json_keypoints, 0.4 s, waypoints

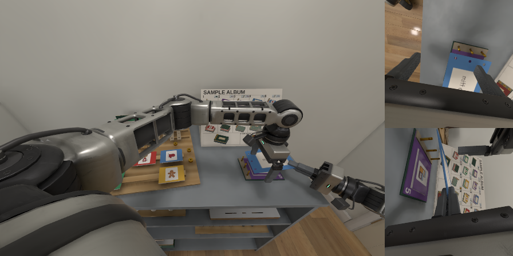R 588 -59 91, 11 99 -12, -16 14 98, 1. L 488 38 119, -1 -2 -100, 78 62 -2, 110. Base. Camera 109 53 503, 63 49 -60, 62 -79 0
{"right": {"points": [574.7, -176.9, 106.0, 590.0, -60.1, 81.0, 586.6, -57.1, 101.9]}, "left": {"points": [489.6, 40.0, 238.9, 539.1, 77.9, 117.5, 437.1, -2.6, 120.3]}, "base": [0.0, 0.0, 0.000]}

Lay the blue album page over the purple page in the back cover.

{"right": {"points": [579.8, -178.6, 104.2, 596.3, -62.5, 76.8, 593.6, -59.2, 96.7]}, "left": {"points": [491.2, 33.2, 230.5, 542.0, 74.0, 110.6, 440.0, -6.6, 110.4]}}
